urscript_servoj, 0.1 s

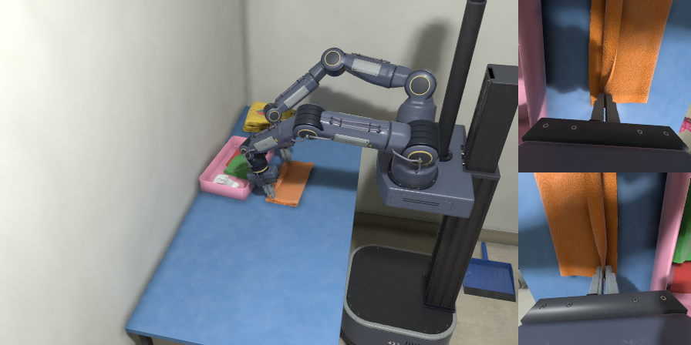R joints 7 82 22 57 -41 70 -60, 542 -107 23, -31 5 -95, 95 -5 -31, 4. L joints 3 80 8 54 -28 68 -73, 551 136 25, -31 -3 -95, -95 4 31, 3. Torso joints 591. Base. Camera 187 1443 1159, 24 -76 -60, -96 -28 -3
servoj([0.1307, 1.4247, 0.3909, 0.9879, -0.7208, 1.2143, -1.0439]) # right
rq_move(246) # right
servoj([0.0526, 1.3934, 0.1447, 0.9454, -0.4854, 1.1910, -1.2821]) # left
rq_move(249) # left
set_torso([0.591])
set_base([0.000, 0.000, 0.0000])

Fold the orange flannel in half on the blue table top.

servoj([0.1341, 1.4272, 0.3951, 0.9824, -0.7159, 1.2205, -1.0516]) # right
rq_move(255) # right
servoj([0.0529, 1.3951, 0.1446, 0.9437, -0.4854, 1.1927, -1.2827]) # left
rq_move(255) # left
set_base([0.000, 0.000, -0.0001])
